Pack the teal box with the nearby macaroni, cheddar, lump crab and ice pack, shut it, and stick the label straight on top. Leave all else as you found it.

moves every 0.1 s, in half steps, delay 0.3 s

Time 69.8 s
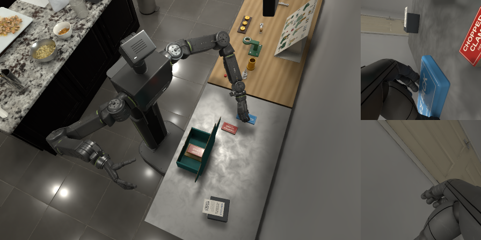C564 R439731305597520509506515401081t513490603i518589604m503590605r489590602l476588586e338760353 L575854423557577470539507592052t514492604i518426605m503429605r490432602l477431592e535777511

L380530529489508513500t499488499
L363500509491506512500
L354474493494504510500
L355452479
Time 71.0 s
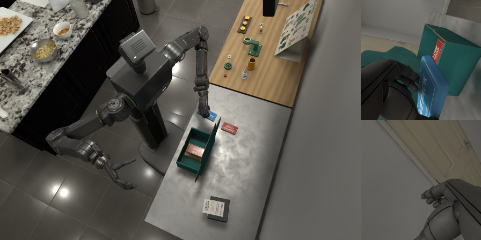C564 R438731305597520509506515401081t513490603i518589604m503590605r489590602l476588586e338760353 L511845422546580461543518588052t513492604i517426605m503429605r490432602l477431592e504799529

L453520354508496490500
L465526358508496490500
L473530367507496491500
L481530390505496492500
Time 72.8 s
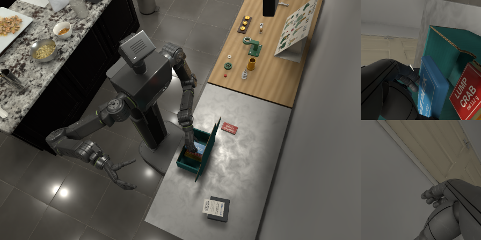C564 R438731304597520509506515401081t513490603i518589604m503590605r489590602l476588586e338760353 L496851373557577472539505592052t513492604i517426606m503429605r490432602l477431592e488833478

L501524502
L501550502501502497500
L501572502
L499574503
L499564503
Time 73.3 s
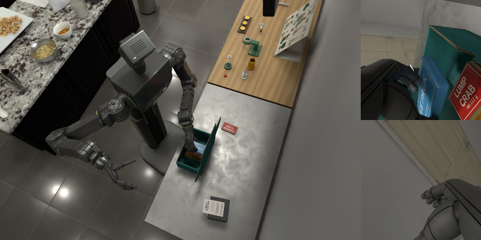C564 R438731304597520509506515401081t513490603i518589604m503590605r489590602l476588586e338760353 L496851373557577472539505592052t513492604i517426606m503429605r490432602l477431592e488833478

L498548504
L500528504
hold
L500504504
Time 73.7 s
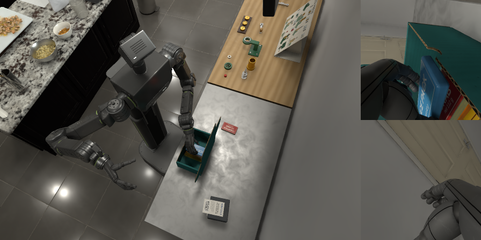C564 R438731304597520509506515401081t513490603i518589604m503590605r489590602l476588586e338760353 L496865373558577472539504592052t513492604i518426606m503429605r490432602l477431592e486833480

hold
hold
Lt500494500i500505500m501501500
Lt501500500i501500500m501500500
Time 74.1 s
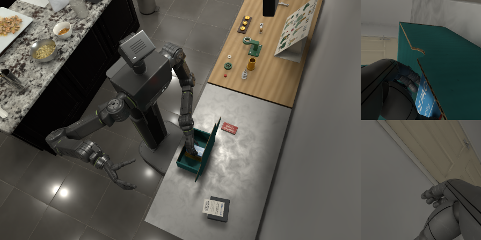C564 R438731305597520509506515401081t513490603i518589604m503590605r489590602l476588586e338760353 L496867373558577472539504592052t513492604i517426606m502429605r490432602l477431592e486833480

Lt500501500i500499500m500499500r500499500l500499500
Lt500502500i500498500m500498500r500498500l500498500
Lt500502500i499498500m500497500r500497500l500497500
L501502502t500503500i500497500m500496501r500496500l500497500
Lt500509500i500493500m501490501r500488500l500490498
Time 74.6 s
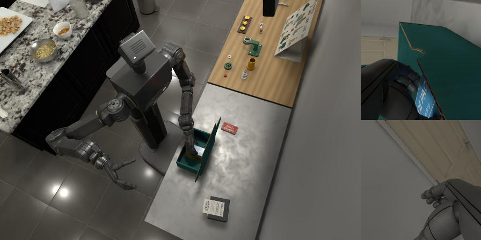C564 R438731305597520509506515401081t513490603i518589604m503590605r489590602l476588586e338760353 L496867373558577472539504592055t513494604i517424605m502428604r490431602l477430592e486833480

Lt500508500i500494500m502490501l500490498
Li500498500
Li500502500m501499500
Lm500502500
hold
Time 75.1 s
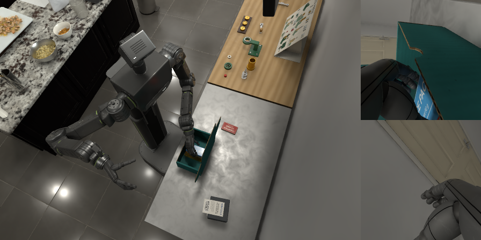C564 R438731304597520509506515401081t513490603i518589604m503590605r489590602l476588586e338760353 L496867373558577472539504592071t513501604i517417605m503418605r489420603l477420590e486833480

Lt500499500
hold
L499490503
L499472503
L499448503
L501428502
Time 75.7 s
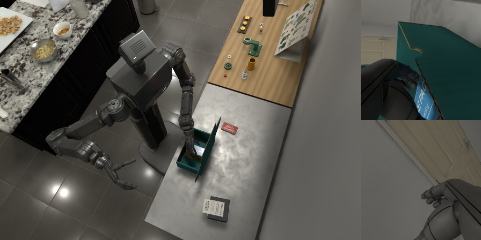C564 R438731304597520509506515401081t513490603i518589604m503590605r489590602l476588586e338760353 L496867373558577472539504592070t513502604i517419605m503419605r489419602l477420590e486833480

L501422502
L501432502
L499450503
hold
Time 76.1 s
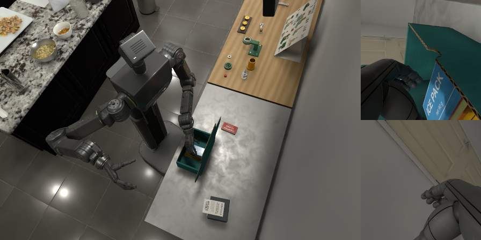C564 R438731305597520509506515401081t513490603i518589604m503590605r489590602l476588586e338760353 L496859373558577472539504592070t513502604i517419605m503419605r489419602l477420590e488833479

hold
hold
hold
hold
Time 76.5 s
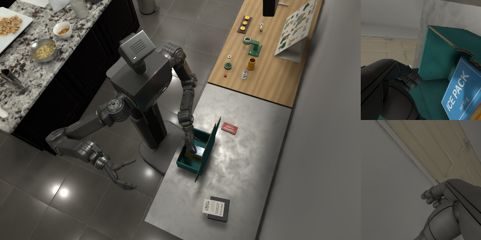C564 R438731304597520509506515401081t513490603i518589604m503590605r489590602l476588586e338760353 L496851373557577472539504592070t513502604i517419605m503419605r489419602l477420590e489833478

Lt514492502i501493498m500497500
Lt537473497i502483494m500488499r499492499l499497499
Lt548450483i504468483m500471495r498481495l497493497
Lt534433466i504469480m500463487r497466485l492484489
Lt504435460m500469485r497469483l491480484
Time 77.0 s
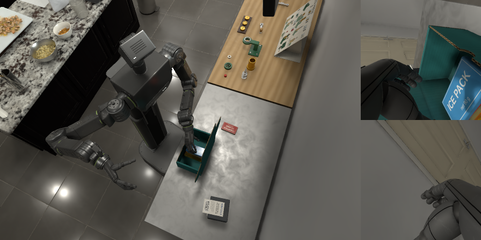C564 R438731304597520509506515401081t513490603i518589604m503590605r489590602l476588586e338760353 L496851373558577472539504592069t520499606i518416605m503418605r489419602l477420590e489833478

Lt486456472r498484489l493485487
Li501495495m500491492r499493493
Lt490492496m500494494r499496495
Lt494496499l499498497
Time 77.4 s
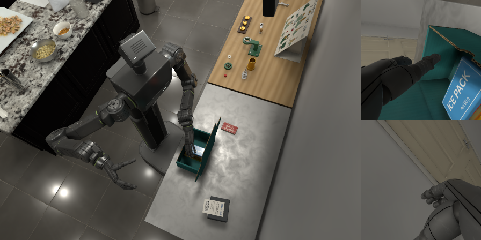C564 R438731304597520509506515401081t513490603i518589604m503590605r489590602l476588586e338760353 L496851373558577472539504592029t558422567i522382584m503377592r486383587l469401577e489833478

Rt515507502i501506498m500503500
Rt540533497i502517491m500513497r499506498l499501499
Rt550558483i503524485m500523493r498518492l497505497
Rt533576466i504526480m500529487r497522488l493510492
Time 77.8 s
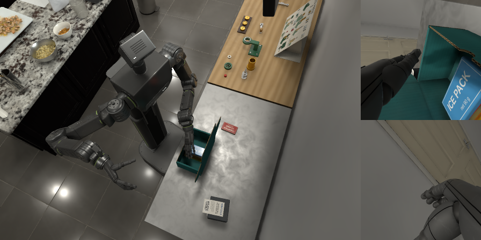C564 R438731304597520509506515401081t515490604i518590604m503590605r489590602l476588586e338760353 L496851373558577472539504592025t547413563i522379581m503371586r485379582l467400575e489833478

Rt502569462i503518484m500523487r497523484l492513488
Rt485545473l493513487
Rm500508492r499509492l496508492
Rt490507497m501505494r499504495
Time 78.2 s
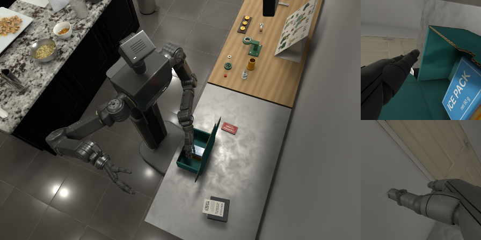C564 R438731304597520509506515401050t568553582i521614589m503617596r487609593l472593582e338760353 L496851373558577472539504592025t546413563i522379581m503371586r485379582l467400575e489833478

Rt493503499l499501498
B495495504
Ri500502497m500501500 B486487511
Rt500501500r500500501 B476477520
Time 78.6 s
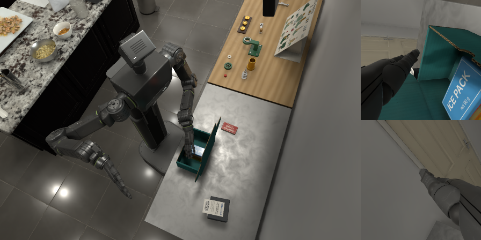C564 R438731304597520509506515401026t550585564i522618584m504628586r485621583l467603572e338760353 L496851373558577472539504592025t546413563i522379581m503371586r485379582l467400575e489833478

Rt499501499r500500501 B467469527
Rt500501499 B460462533
Rm500500499 B456457537
Rt501500500m500501499 B454454539
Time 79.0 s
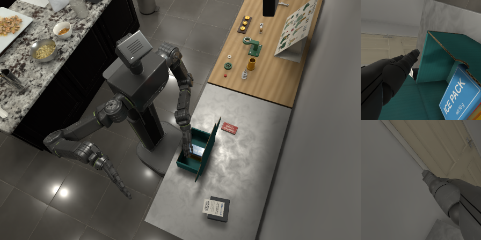C564 R435731305597521514511515402025t547587563i522618584m504629586r485621582l467603571e330760348 L488851376559577475535504594025t546413563i522379581m503371586r485379582l467400575e475833480

Rm500500499r500500499 B453454540
L504500500 B455456538
Rm500499501 B459461535
Rr500501500 B466467529
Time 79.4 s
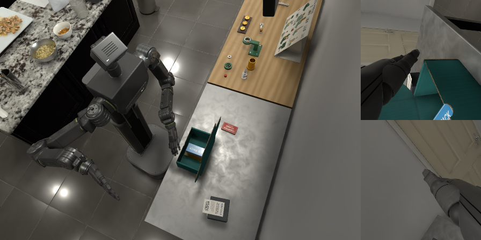C564 R423731303595520523521515403024t547587562i522618584m504630585r485621582l467603571e319760338 L470851379561577481526504597025t546413563i522379581m503371586r485379582l467400575e452833482

Rr500500501 B474475522
Rr500500501 B483483514
hold
hold
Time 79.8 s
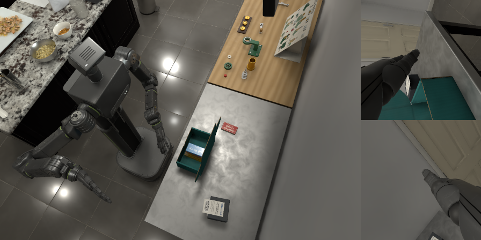C564 R412731301592520533530514406024t547587563i522618584m504629586r485622582l467603571e305760323 L452850381563577487516504599025t546413563i522379581m503371586r485379582l467400575e421833481

hold
hold
hold
hold
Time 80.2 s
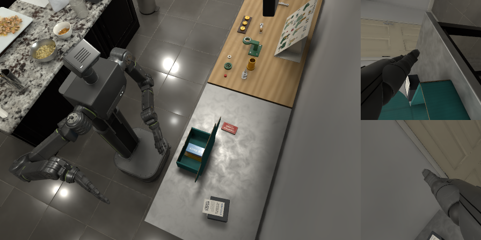C564 R413731301592520534531515406024t547587563i522618584m504629586r485622582l467603571e304760321 L451851381563577488515504599025t546413563i522379581m503371586r485379582l467400575e418833481

hold
hold
hold
hold
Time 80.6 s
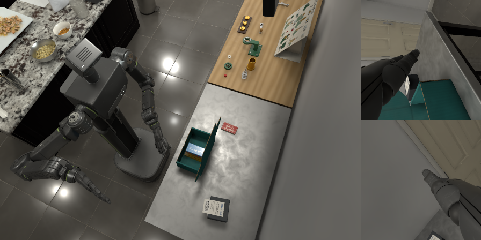C564 R413731300592520534531515406024t547587563i522618584m504629586r485622582l467603571e304760321 L451851381563577488515504599025t546413563i522379581m503371586r485379582l467400575e418833481

hold
hold
hold
R514500508512494493500 L521496511493492509500
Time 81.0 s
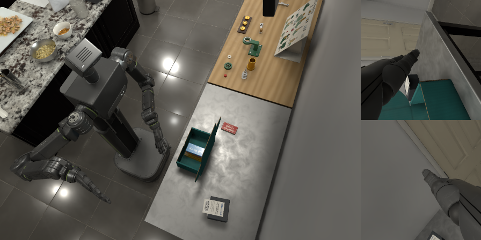C564 R413731301592520534531515406024t547587563i522618584m504629586r485622582l467603571e304760321 L451851381563577488515504599025t546413563i522379581m503371586r485379582l467400575e418833481

R536504514525490487500 L546494519484484516500
R561508520542482480500 L579490528474472527500
R576512522556478476500 L602488530467466534500
R584514527565476473500 L618486526460462538500
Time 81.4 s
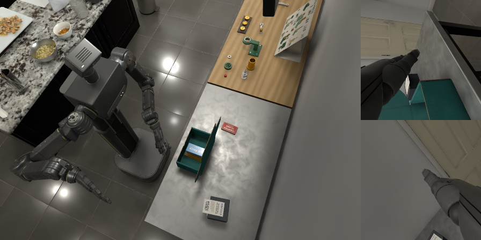C564 R415731301592516537534519408024t547587563i522618584m504629586r485622582l467603571e305760320 L454850382560579487511507599025t546413563i522379581m503371586r485379582l467400575e418833482

R585518529571478474500 L624484522453460539500
R581522531575480477500 L626482516448460538500
R578524533576480478500 L624480517446462534500
R575528537577480480500 L616478515446464530500
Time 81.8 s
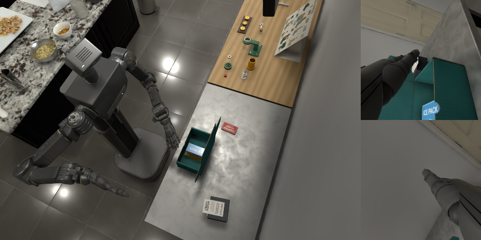C564 R426732305587492549547540421024t547587563i522618584m504629586r485622582l467603571e309759316 L469849386549586482491525596025t546413563i522379581m503371586r485379582l467400575e420832485

R572530539576482483500 L606476514448468526500
R570536540578484486500 L587478509456474519500
R566538540579486488500 L566480505466480513500
R565542543579486488500 L539486503481488507500
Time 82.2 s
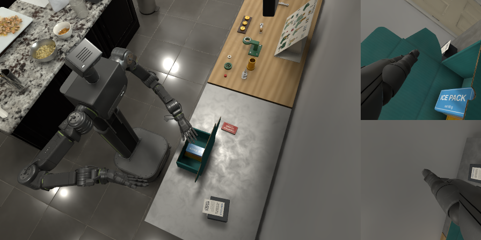C564 R441736311577457547562564455024t547587563i522618584m504629586r485622582l467603571e320758308 L491845388536585462462551577025t546413563i522379581m503371586r485379582l467400575e425831484

R561546545580486490500 L515492502490494503500
R558550547578488491500
R555552546579488493500
R555554546579490495500
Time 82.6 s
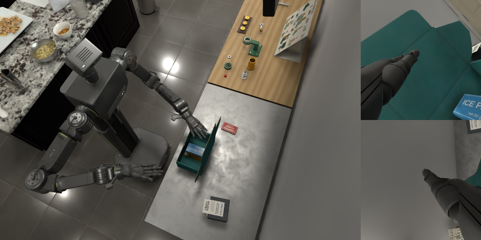C564 R451741316572437531568572488024t547587563i522618584m504629586r485622582l467603571e328757305 L499843389535581453452559565025t546413563i522379581m503371586r485379582l467400575e426830482

R555556546580490497500e582534482 L499500503
R554558547580490497500
R552560548580492497500
R549560548581492499500
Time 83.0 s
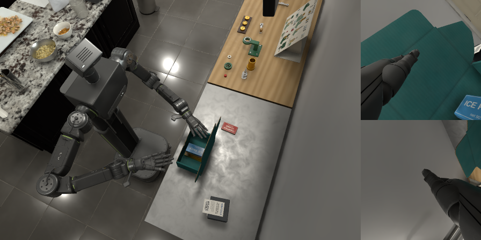C564 R461751324568427500570565530024t547587563i522618584m504629586r485622582l467603571e343761299 L499843389535581453452559565025t546413563i522379581m503371586r485379582l467400575e426830482

R549560548581492499500
R547560549582492500500
R547560549582494500500
R545558545580494501500
